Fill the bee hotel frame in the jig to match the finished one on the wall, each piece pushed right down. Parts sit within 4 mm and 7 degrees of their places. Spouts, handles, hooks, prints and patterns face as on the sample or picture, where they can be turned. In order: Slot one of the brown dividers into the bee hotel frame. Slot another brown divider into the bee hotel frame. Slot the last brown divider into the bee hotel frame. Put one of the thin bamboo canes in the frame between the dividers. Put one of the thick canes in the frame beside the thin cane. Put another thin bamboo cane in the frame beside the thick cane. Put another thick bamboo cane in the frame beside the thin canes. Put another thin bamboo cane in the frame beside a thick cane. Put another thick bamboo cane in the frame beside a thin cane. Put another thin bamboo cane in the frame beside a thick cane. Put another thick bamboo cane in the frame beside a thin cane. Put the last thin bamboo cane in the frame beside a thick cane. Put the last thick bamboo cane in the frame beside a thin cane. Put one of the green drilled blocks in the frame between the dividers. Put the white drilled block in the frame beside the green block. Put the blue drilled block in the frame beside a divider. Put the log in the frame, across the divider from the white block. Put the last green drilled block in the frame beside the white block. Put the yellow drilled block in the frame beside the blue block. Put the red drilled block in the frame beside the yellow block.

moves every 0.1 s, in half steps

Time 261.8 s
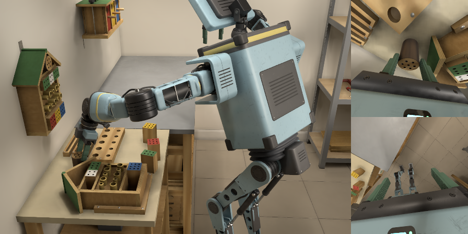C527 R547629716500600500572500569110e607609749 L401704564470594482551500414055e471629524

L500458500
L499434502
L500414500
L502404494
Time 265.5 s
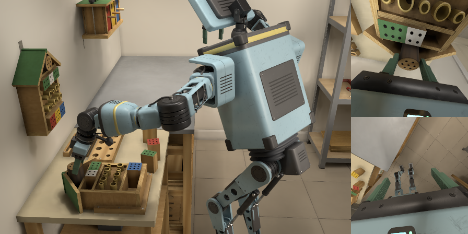C527 R548628716500600500572500569110e607609749 L408695529466594503494501400055e498628506

L501550498
L502536501
L502522501e500510500
L500510500e500506500
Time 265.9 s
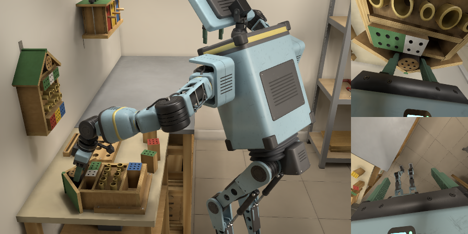C527 R548628716500600500572500569110e607609749 L408703529465594503494501400055e497629506

L500506500500500500500e500502500
hold
hold
L500502500
L500502500501500498510
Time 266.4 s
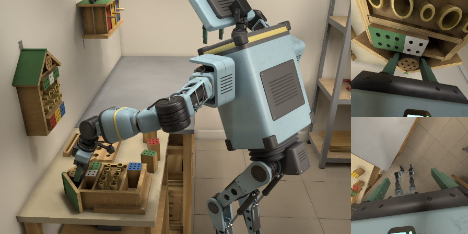C527 R548629716500600500572500569110e607609749 L408703529465594503494501400055e497629506

L502500501501500498506
hold
hold
L500498500
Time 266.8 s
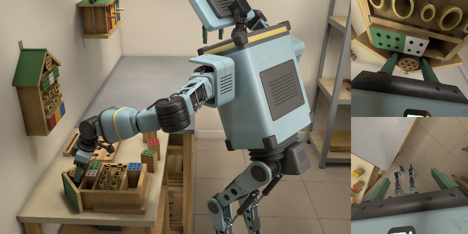C527 R548629716500600500572500569110e607609749 L408703530465594504494502400061e497629506

L500490500
L500476500
L500456500
L500442500
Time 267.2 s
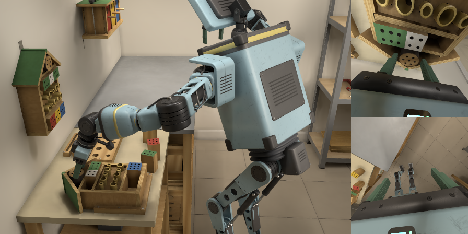C527 R547629716500600500572500569110e607609749 L408698530466594504494502400061e498628506

L500450500e508498497
L500468500
L499486502
hold
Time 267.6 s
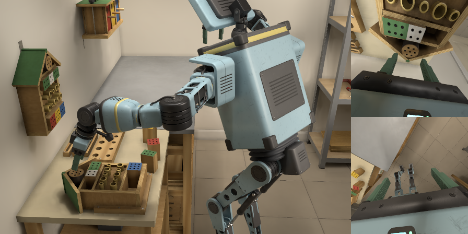C527 R548628716500600500572500569110e607609749 L408690530466594504494502400061e499627505

L500500500
hold
B499499500
B494495501
B485487501
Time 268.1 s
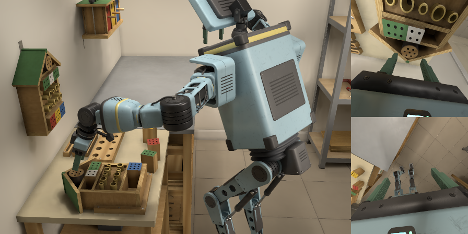C527 R548629716500600500572500569110e608609749 L409690529466594504494502400061e501627505

B476479502
B470474503
B469473503
B473476503
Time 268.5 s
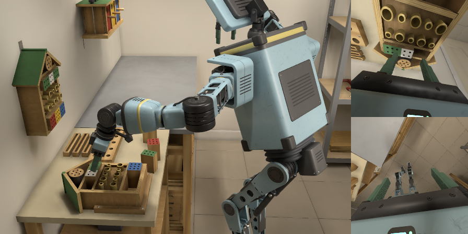C527 R566628714500600500572500570110e623609747 L428690526465594503495502400061e517627503

B482484502
B493494501
hold
hold
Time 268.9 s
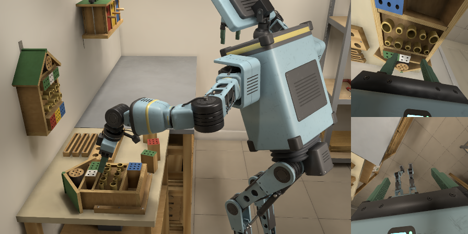C527 R569629714500600500572500570110e629609747 L432690525466594503495502400061e524627502

hold
hold
hold
hold
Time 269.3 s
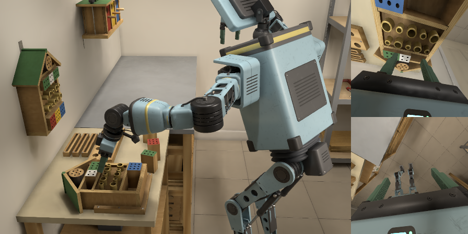C527 R569628714500600500572500570110e628609747 L432690525465594503495502400061e523627502

hold
L508500509500502497494
L522500521500504494500
L540502539499508492500
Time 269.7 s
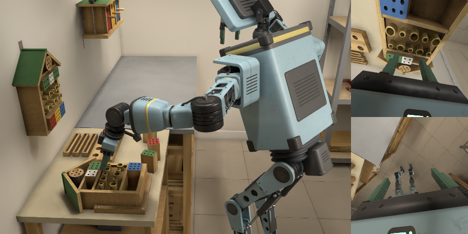C527 R569629714500600500572500570110e628609747 L435690528468595504493502400055e524627502

L554504554498512487500e507492498
L565504566497514485500e503494500
L570504573497516482500e500494500
L571504574496516480500e493494502
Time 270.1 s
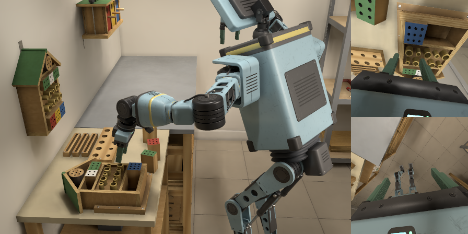C527 R569628714500600500572500570110e628609747 L447691541478597504484501401055e525625501

L574504574496516480500e488494505
L572504572496516480500e479496509
L572506572494518482500e475498510
L566510570496516483500e471500512
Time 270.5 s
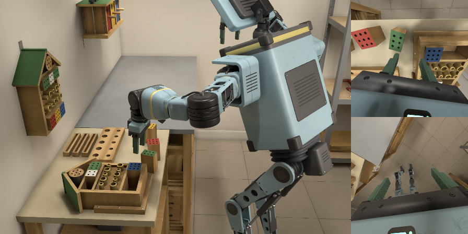C527 R569629714500600500572500570110e628609747 L464692559493600502470500405055e521624503

L559518561495514485500e467502514
L540522539496510489500
L518524518
L508516506
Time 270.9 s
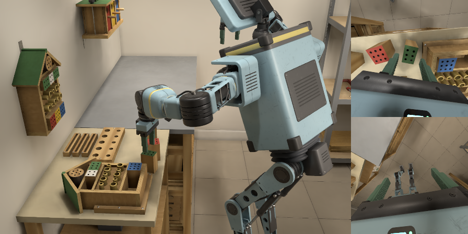C527 R569628714500600500572500570110e628609747 L472696566500600500465500406055e515624505

L502506501
L500502500
hold
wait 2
L498508499
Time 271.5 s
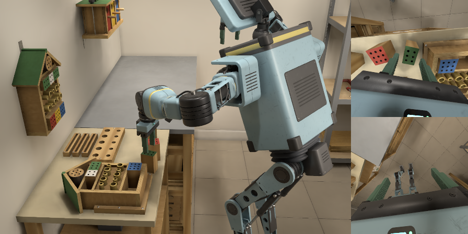C527 R569629714500600500572500570110e628609747 L472697567500600500465500406055e515624506

L498518499
L500528497
L500532497
L498528499
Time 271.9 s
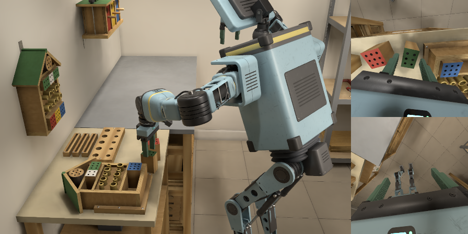C527 R569629714500600500572500570110e628609747 L471702566500600500465500406055e514624506

L500518500
L500508500
hold
hold
L500500500500500500460
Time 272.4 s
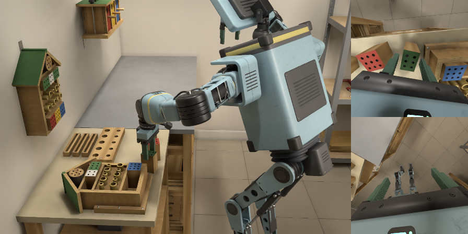C527 R569629714500600500572500570110e628609747 L471705566500600500465500406055e513624507

L500500500500500500460
L500500500500500500460
L500500500500500500461
L500498500
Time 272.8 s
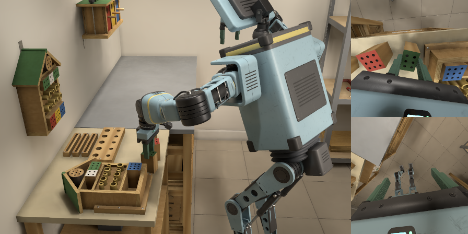C527 R569629714500600500572500570110e628609747 L471705566500600500465500406038e513624507

L500486500
L500466500
L500436500e518502492
L497410497500502500500e518504492
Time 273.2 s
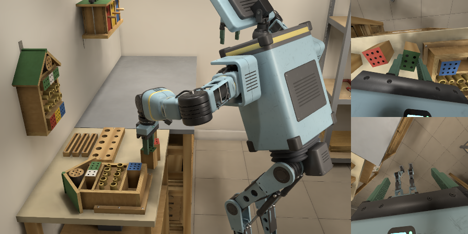C527 R569629714500600500572500570110e628609747 L471697566500600500465500406038e515624506

L486400488500510500500e514502493
L471404475500518500500e508500497
L459428462500528497500
L450452454498536499500
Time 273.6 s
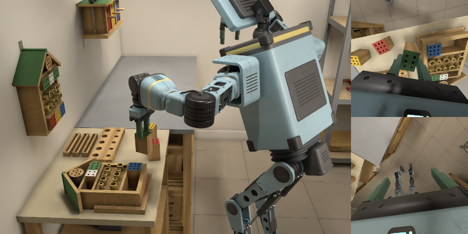C527 R569629714500600500572500570110e628609747 L466678561500600500453500412038e518624504

L445474448500538500500
L443486446500538500500
L445494448500538500500e492506503
L445498450499540502500e486508507
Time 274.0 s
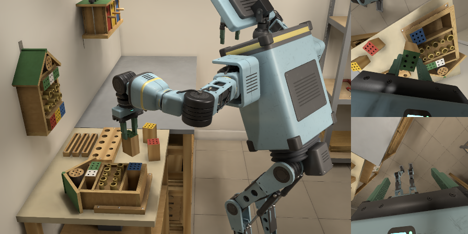C527 R569629714500600500572500570110e628609747 L454674549500600501430501429038e516624505

L445500450499540502500e486504507
L445500448500540500500e481502510
L445500448500538500500e481504510
L445502450500538500500e474502515
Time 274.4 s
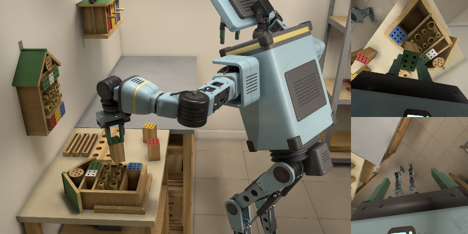C527 R569628714500600500572500570110e628609747 L444674539500600501414501449038e512625507

L444500449500540500500e469504518
L445500448500540500500
L446498449499538502500
L446502449499538502500
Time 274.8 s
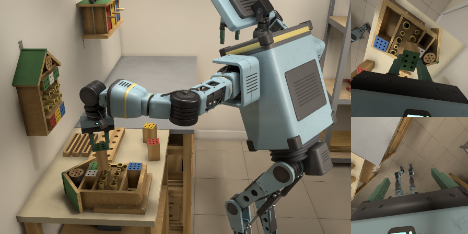C527 R569628714500600500572500570110e628609747 L432674528501600501403501476038e505626511

L447508452500538500500
L450516454500536500500
L465524467499526502500
L482526482499514502500
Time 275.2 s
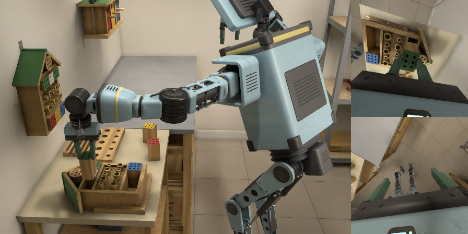C527 R569629714500600500572500570110e628609747 L420677517500600501400500504038e497627518

L492518494
hold
L502502501
hold
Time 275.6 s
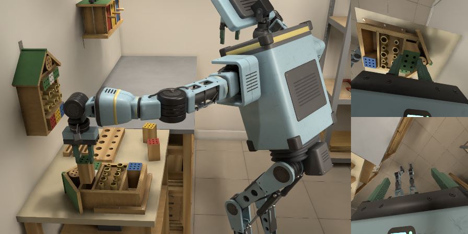C527 R569629714500600500572500570110e628609747 L419680517500600501400500506038e496627518

hold
hold
L498506499502500501500
L498514496500498503500
L498520496500498503500
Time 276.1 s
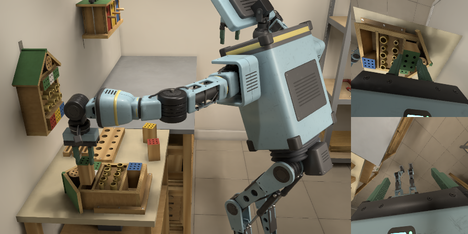C527 R569629714500600500572500570110e628609747 L419681516499600501400499506038e497627518

L501522498
L500522500
L500520500
hold
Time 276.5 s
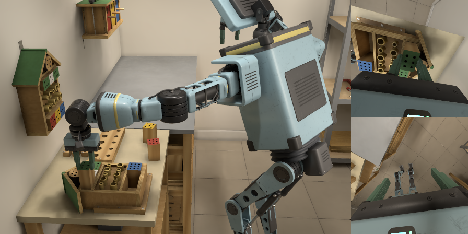C527 R569629714500600500572500570110e628609747 L419686516498600501400498505038e497627518

hold
hold
L500510500
L500522500
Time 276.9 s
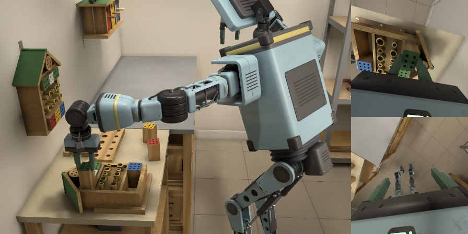C527 R569629714500600500572500570110e628609747 L419687516498600502400498505038e497627518

L500540500
L500552500
L500556500
L500550500
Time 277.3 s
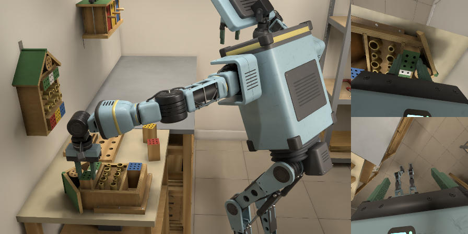C527 R569629714500600500572500570110e628609747 L419698516498600501400498505038e495628519

L500536500
L502522501
L500508500
hold
